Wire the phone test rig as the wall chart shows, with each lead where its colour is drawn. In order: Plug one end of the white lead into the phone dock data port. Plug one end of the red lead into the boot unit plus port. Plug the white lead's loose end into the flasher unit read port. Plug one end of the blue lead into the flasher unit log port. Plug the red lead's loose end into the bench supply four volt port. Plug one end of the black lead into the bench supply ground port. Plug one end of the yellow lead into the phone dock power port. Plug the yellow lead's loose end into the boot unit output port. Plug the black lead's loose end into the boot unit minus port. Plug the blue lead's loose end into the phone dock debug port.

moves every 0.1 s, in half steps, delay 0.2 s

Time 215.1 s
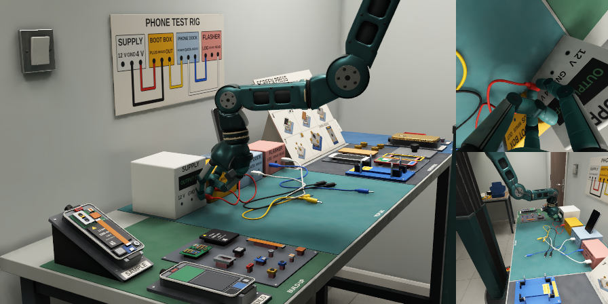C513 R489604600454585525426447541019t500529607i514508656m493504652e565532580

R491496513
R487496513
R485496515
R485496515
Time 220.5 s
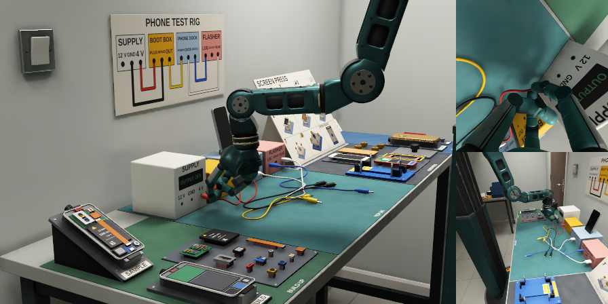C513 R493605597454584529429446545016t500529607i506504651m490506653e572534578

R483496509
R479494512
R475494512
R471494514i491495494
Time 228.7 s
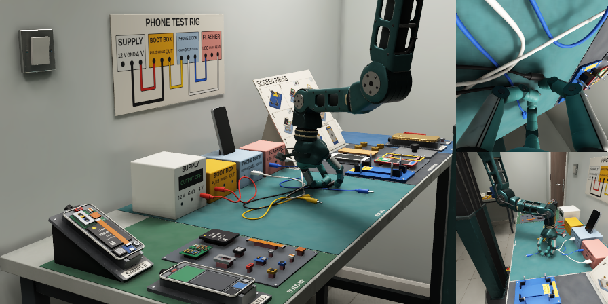C513 R568611647549582529571443541015t500504633i519511652m481511652e587536584

Rt500509497
Rt500510499
Rt500502506
Rt500496509i491495500m509495500
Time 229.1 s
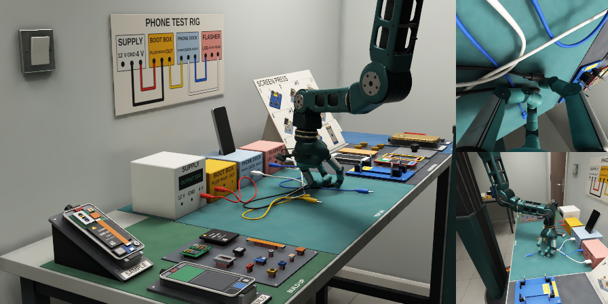C513 R568611647549582529571443541020t500511628i519511652m481511652e587536584

Rt500493510i486492498m514492498
Rt500495507i487492497m513492497
Rt500497503i493495498m508494497
Rt500497498i500498500m503496498
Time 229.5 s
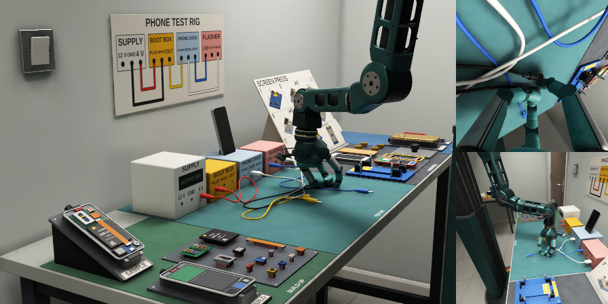C513 R568611647549582529571443541010t500509638i513508653m486508654e587536584

Rt500490502i501498501m503495499
Rt500487503i502498501m502495499
hold
Rt500507496
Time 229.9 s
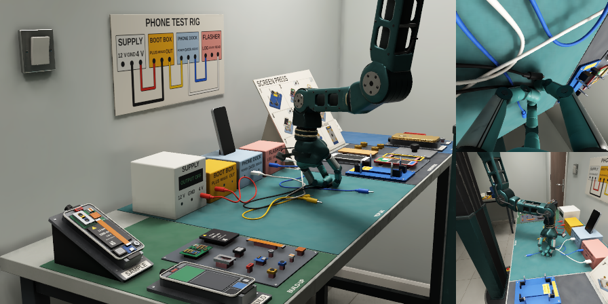C513 R568610647549582529571443541006t500505636i512507654m487508654e587536584

Rt500512491
Rt500510492
Rt500506495
hold
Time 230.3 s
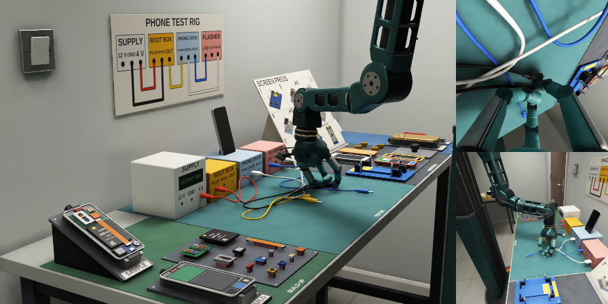C513 R568611646549582529571443541011t500512630i512507654m487508654e587536584

Rt500510489
Rt500515480
Rt500512482i499500500
Rt500506489
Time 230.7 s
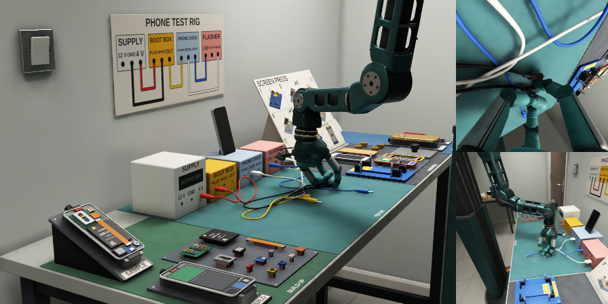C513 R568611646549582529571443541017t500521621i512507654m487508654e587536584

hold
hold
hold
hold
hold
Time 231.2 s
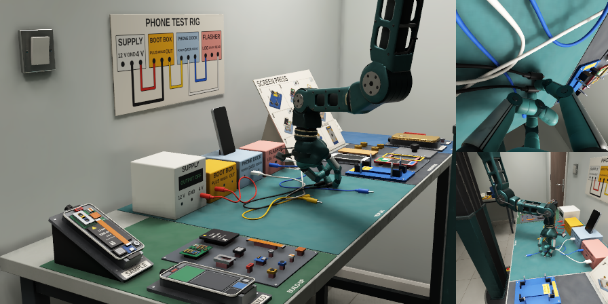C513 R568611646549582529571443541023t500530606i512507654m487508654e587536584

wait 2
R504486498
R504464496500498498500
R499444490502492496500
R492434475504482496500i498499499
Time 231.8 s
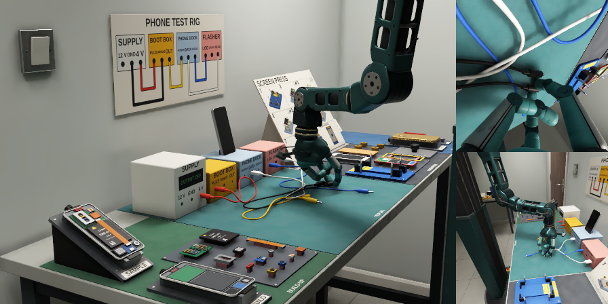C513 R569609646549582529571443542023t500530606i513507654m487507654e587536583

R482430449504468496500m502499499
R470432428504454494500
R460440417506444494500
R451450415504440496500
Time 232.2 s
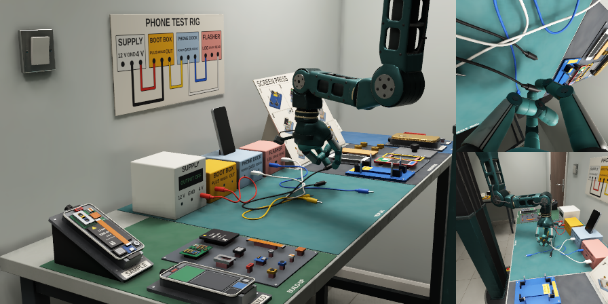C513 R566595639545580539561440552023t500530606i513507654m488507654e592537576

R444466420502436498500
R438478427502434498500
R435490431500434500500
R429498433498436500500
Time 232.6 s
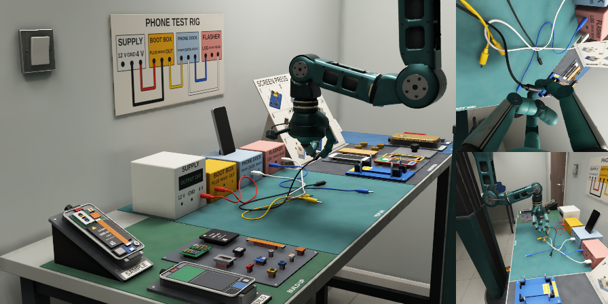C513 R555585622525577558531437571023t500530606i513507654m488507654e602536569

R427506435496436500500
R423510438496434498500
R417514440494434498500
R411516443492436499500
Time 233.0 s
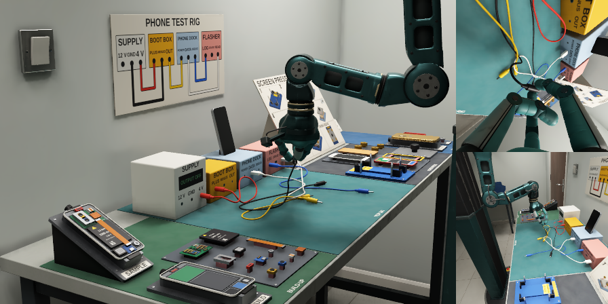C513 R539585608496578563495437578023t500530606i513507654m487507654e605536572

R408520445492442499500
R406522449490446497500
R402526453489450493500
R400530457487456491500
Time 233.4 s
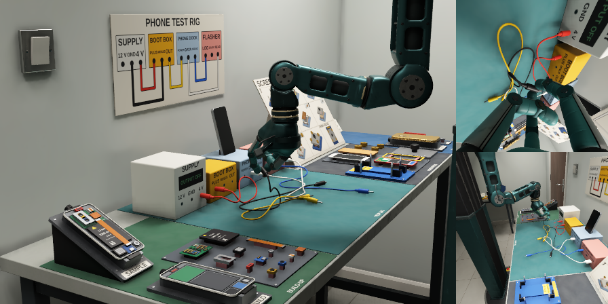C513 R519589596471581552460441570023t500530606i513507654m488507654e596536574

R401532459489462491500
R403532465489464491500
R422536480491474493500
R442540496494484496500
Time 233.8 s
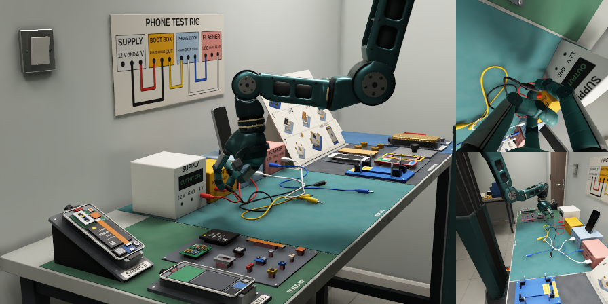C513 R498595586463586535436449557023t500530606i513507654m488507654e577535575

R462540507
R477532512
R489518509500500500500
hold
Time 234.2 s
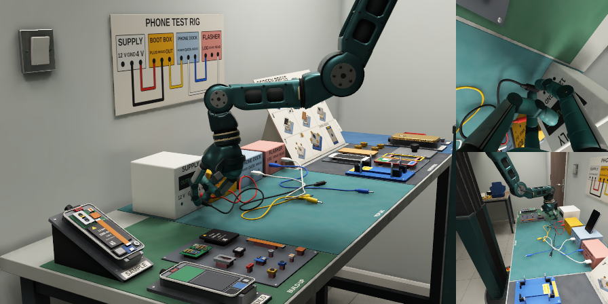C513 R486604585462588528429453552023t500530606i513507654m488507654e561530576

hold
hold
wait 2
R503496512495496492500
R504492522491494487500
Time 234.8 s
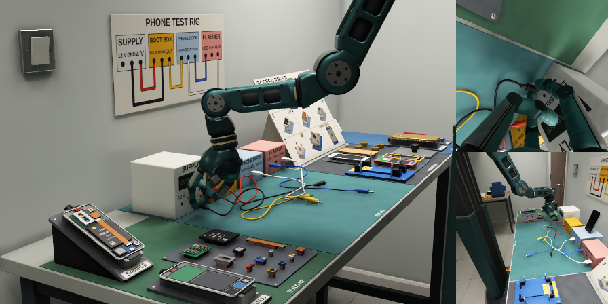C513 R485605586462588528429453552023t500530606i513507654m488507654e558529576

R498492522491494489500
R493496517495496492500
R491496511498498496500
R491498509
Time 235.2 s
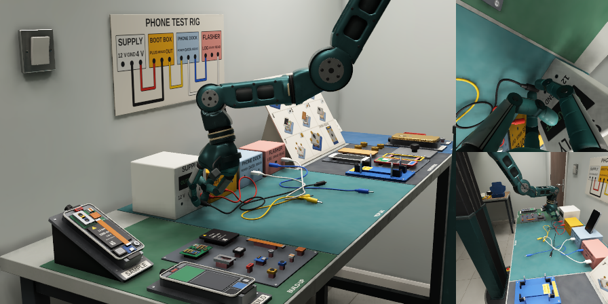C513 R486604589467592522424460552023t500530606i513507654m488507654e555527579

R488500507
R488500507
R492500505
hold
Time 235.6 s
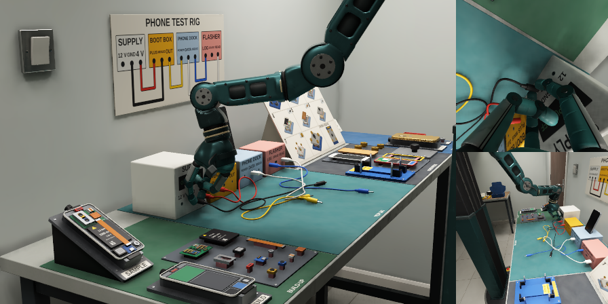C513 R484604591469593521423462551022t500530606i513507654m488507654e551525580

hold
Rt500498495i491495495m508495496
Rt500497496i483490489m516491490
Rt500499497
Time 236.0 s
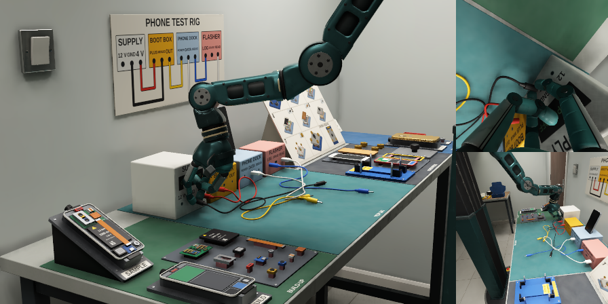C513 R483604592469593521423462551022t500530606i513507654m488507654e550525580

Rt500501503i486492491
Rt500502504
R498500500t500501502
Rt500500499
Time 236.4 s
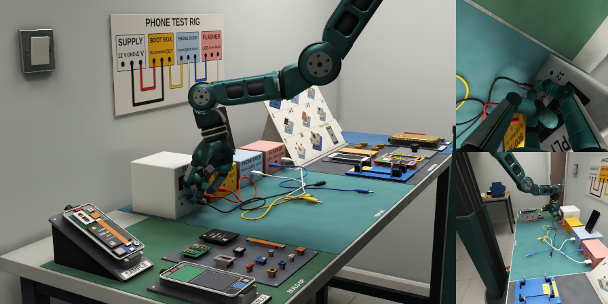C513 R483604592469593521423462551018t500528603i511506653m489506653e550525580

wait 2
Rt500500501
Rt500501502
R498498500502498504500t500501502
R496498502504496506500t500500501
R496500502505496508500t500499499
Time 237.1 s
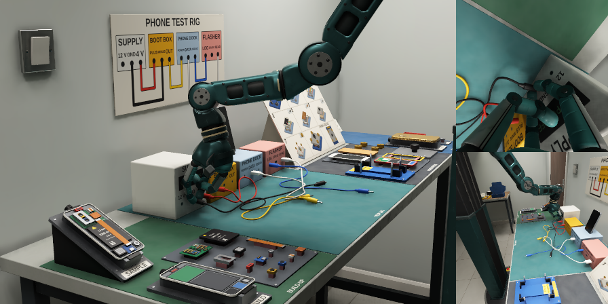C513 R483604592468593521423462551019t500529604i511506653m489506653e550525580

R494500502505498508500
Rt500501500
R492498505t500501500
Rt500500501
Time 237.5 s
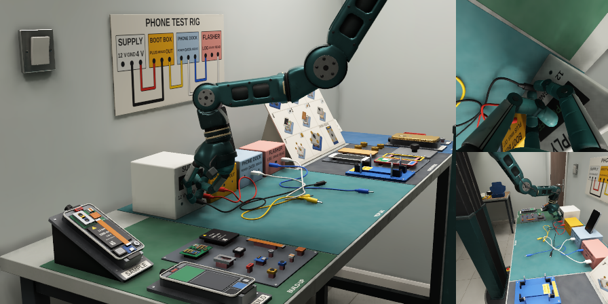C513 R482603592463590523424457548018t500528604i510506652m490506652e553527579

Rt500500501
R492498505500500502500
Rt500500501
R494498504
R496500502
R498500500
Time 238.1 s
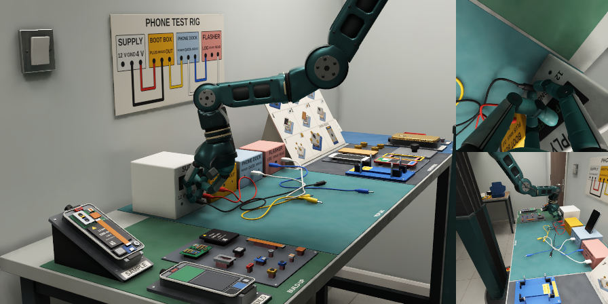C513 R482603592463590523424456548019t500529606i510506652m490506652e553527579

hold
hold
Rt500500499i491495495m510494494
Ri510506499m490506499
hold
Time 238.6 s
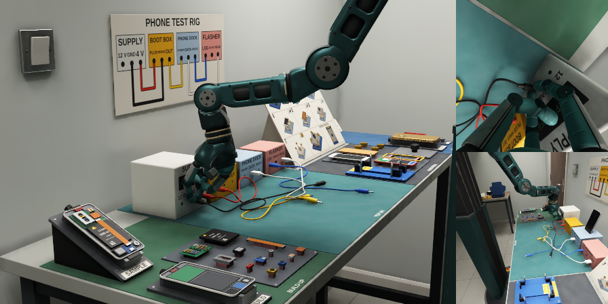C513 R482603592462590523424456548018t500529606i510506652m490506652e554527579

Rt500500501i510506498m490506498
Ri512507499m488507499
Ri515509501m485509501
Ri518511505m483510505
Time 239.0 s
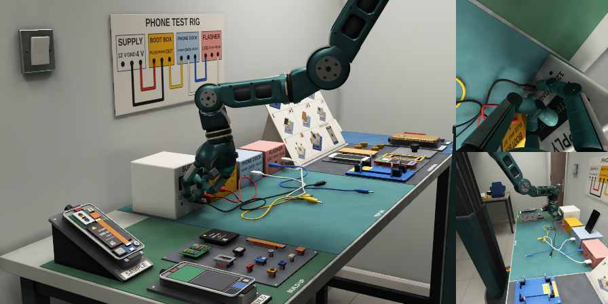C513 R483604592463590523424456548028t500529606i516509649m483510649e554527579

hold
hold
hold
R500500500505500508500i492495500m509495500
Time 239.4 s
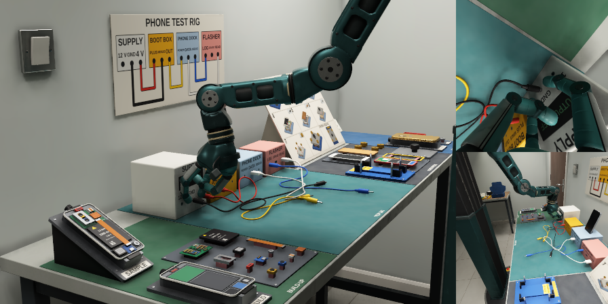C513 R484604591463590523424456548044t500529606i527515651m473516652e555527579

R514502493511500517500i490494500
R527510486511500519500i490494500
R533516483511498517500
R523510488507498512500
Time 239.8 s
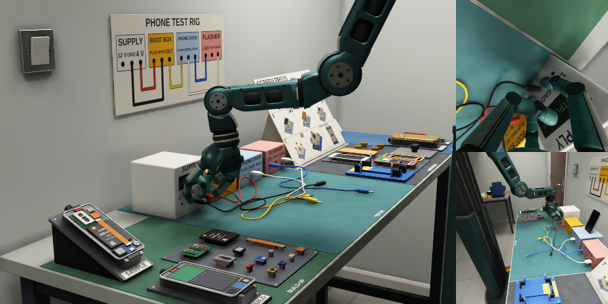C513 R485604590456585528428448545034t500529606i520512652m479512652e560530578

hold
hold
R498502500
hold
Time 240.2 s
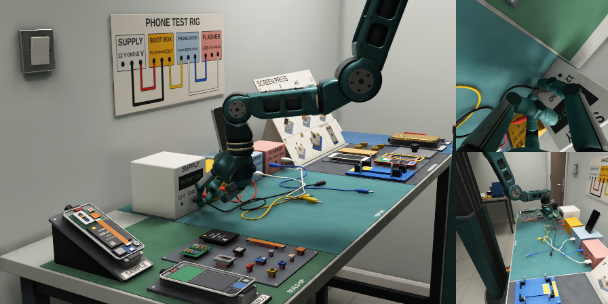C513 R489605589450581531431441542030t500529606i517510652m482511652e569533576

hold
hold
hold
hold
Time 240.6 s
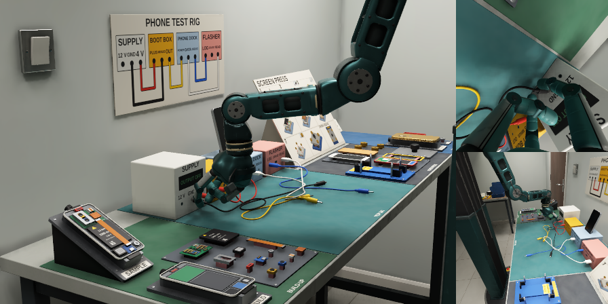C513 R489606589450581531431441542030t500529606i517510652m482511652e569533576

R500500500
hold
hold
Ri485491496m515492497
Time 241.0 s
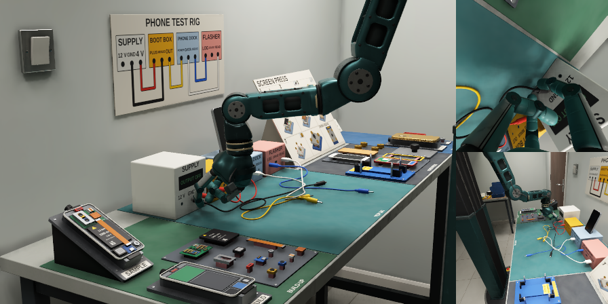C513 R489606588450581531431441542030t500529606i517510652m482511652e569533576

Ri485491495
Ri487493495m515492495
Ri488493494m515491493
Ri483490490m517490491
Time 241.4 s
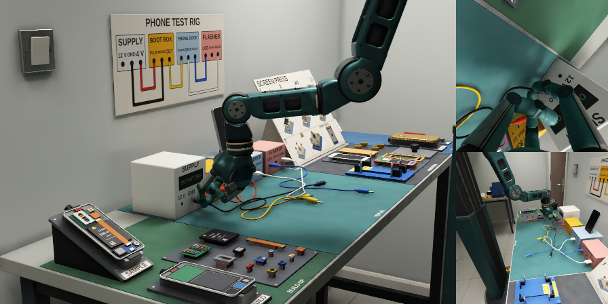C513 R489606588450581531431441542017t500529606i508505651m490506652e570533576

Ri482489488
Ri480488485
Rt500500499
hold
hold
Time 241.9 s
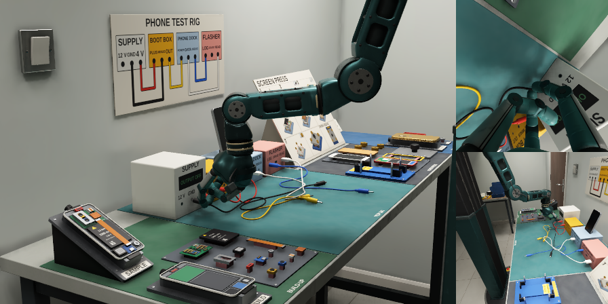C513 R489606588450581531431441542016t500529606i507504651m491505652e570533576

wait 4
R498500500
hold
hold
R496494500493504488500
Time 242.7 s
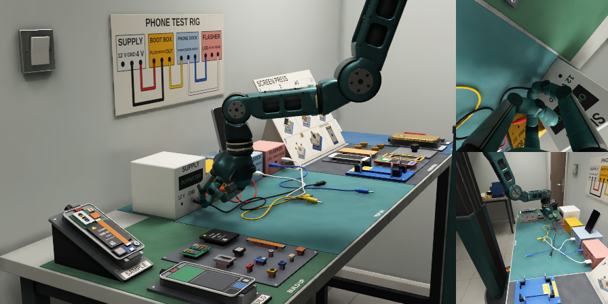C513 R489606588450581531431441542015t500529605i507504651m491505652e569533576

R494488498486508479500
R490490503489506483500
R486496507
R485498509
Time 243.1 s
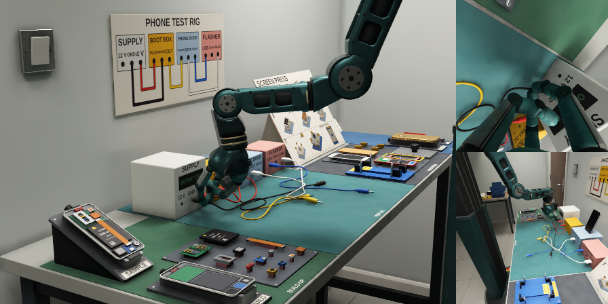C513 R488604588459587527428450548015t500529605i507504651m491505652e565532576

R481496511
R477498512
R477498512
R479496512t500500501i492495495
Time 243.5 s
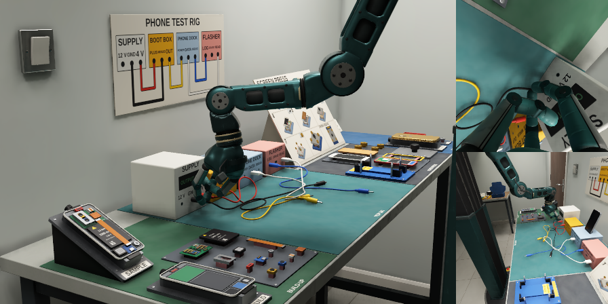C513 R487604589461588526427453549015t500529605i507504651m491505652e561530577

R479496512t500501500i487493491
R479498512t500500499i482490487
R481500511t500500499i480488484
R481502511t500500501
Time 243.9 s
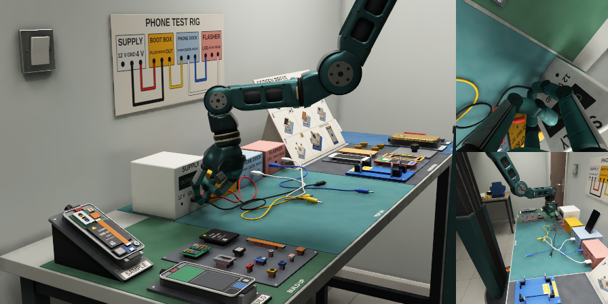C513 R487604589461588526426453549015t500530606i507504650m491505652e559530578

hold
R481500511
R481498511
R485498509
R490498507
R494500504
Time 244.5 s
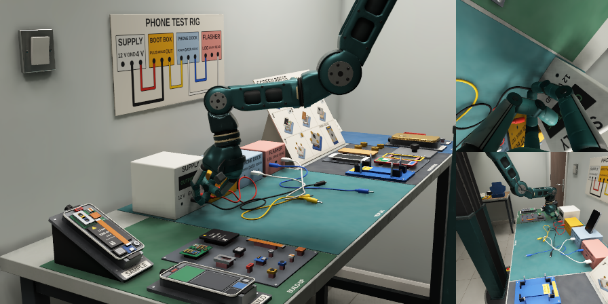C513 R486604589461588526426453549015t500530606i507504650m491505652e559529578

R498502502
hold
R498500502
hold
